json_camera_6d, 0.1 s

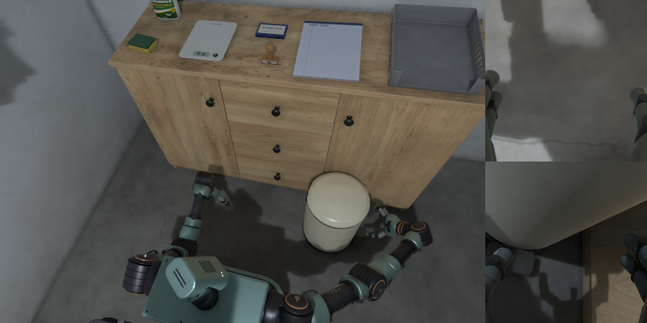R 563 256 1393, -45 -7 89, 9 -100 -3, 111, tips 0 -65 146, 12 64 147, -12 64 147. L -143 205 1598, 10 54 84, 96 17 -22, 126, tips 0 75 145, 12 -74 147, -12 -74 147. Camera 1568, -10 -54 -84
{"right": {"position": [0.563, 0.256, 1.393], "rotation": [-0.891, -0.070, -0.449, 0.092, -0.995, -0.028], "gripper": 0.111, "thumb": [0.000, -0.065, 0.146], "index": [0.012, 0.064, 0.147], "middle": [-0.012, 0.064, 0.147]}, "left": {"position": [-0.143, 0.205, 1.598], "rotation": [0.263, -0.825, 0.499, 0.959, 0.170, -0.225], "gripper": 0.126, "thumb": [0.000, 0.075, 0.145], "index": [0.012, -0.074, 0.147], "middle": [-0.012, -0.074, 0.147]}}

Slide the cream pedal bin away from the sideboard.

{"right": {"position": [0.562, 0.244, 1.392], "rotation": [-0.882, -0.094, -0.461, 0.136, -0.989, -0.060], "gripper": 0.111, "thumb": [0.000, -0.065, 0.146], "index": [0.012, 0.064, 0.146], "middle": [-0.012, 0.064, 0.146]}, "left": {"position": [-0.144, 0.205, 1.598], "rotation": [0.263, -0.826, 0.499, 0.959, 0.170, -0.225], "gripper": 0.126, "thumb": [0.000, 0.075, 0.145], "index": [0.012, -0.074, 0.147], "middle": [-0.012, -0.074, 0.147]}}
